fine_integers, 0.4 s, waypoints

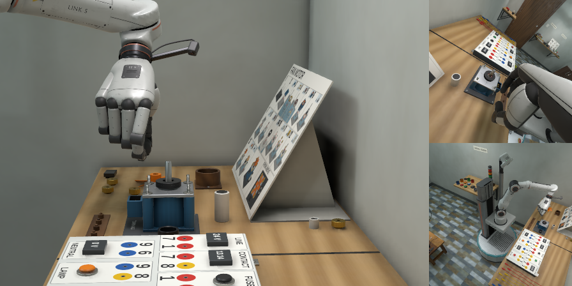R 489 221 114, 1 0 -100, -2 -100 0, 14, tips 24 42 154, 24 92 157, 9 61 104, -14 56 89, -30 54 82. Base. Camera 672 -1046 390, -4 98 -19, 100 4 0
48908,22097,11439,31371,-388,118,1369,2394,4163,15444,2431,9206,15671,917,6118,10353,-1377,5632,8919,-3045,5444,8176,0,0,0

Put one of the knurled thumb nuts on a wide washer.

44756,36254,5364,31293,2258,107,1452,2404,4208,15453,2417,9213,15662,915,6227,10569,-1374,5709,9329,-3028,5581,8485,3,-16,-4
